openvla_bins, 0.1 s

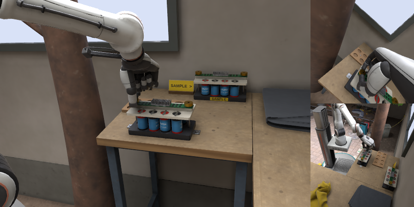R -64 -1 900, 5 90 43, 12 -43 89, 7, tips 22 45 154, 25 84 156, 9 61 92, -14 58 82, -31 58 74. Base. Camera 438, -7 -92 -39

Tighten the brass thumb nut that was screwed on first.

128 129 128 128 139 132 0 129 126 129 128 129 130 128 129 128 128 129 128 128 128 128 128 128 128
